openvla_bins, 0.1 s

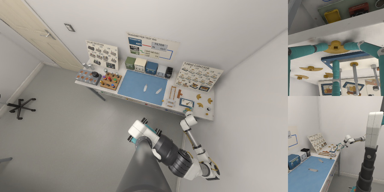R 509 167 1099, 34 -15 93, -47 -88 3, 37, tips 0 -25 199, 22 12 199, -21 12 200. Base. Camera 1104, 0 -36 -93

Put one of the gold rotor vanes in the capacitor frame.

128 129 129 128 128 127 29 128 132 128 125 127 128 131 127 128 128 128 128
